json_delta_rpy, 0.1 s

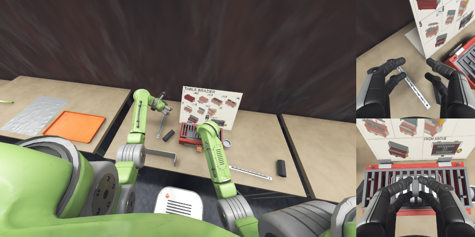R 516 -73 127, 50 0 -87, 0 -100 0, 7, tips 18 -12 146, 18 11 146, -18 12 146, -18 -12 146. L 633 193 160, 44 -38 -82, -65 -76 1, 43, tips 19 30 146, 18 -29 147, -18 -29 147, -18 29 147. Base. Camera 106 14 813, 57 11 -81, 18 -98 0

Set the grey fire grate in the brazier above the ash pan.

{"right": {"position": {"x": -0.7, "y": 0.6, "z": -2.8}, "rotation": {"roll": 0.3, "pitch": -0.1, "yaw": 0.2}, "grip": 0.00}}
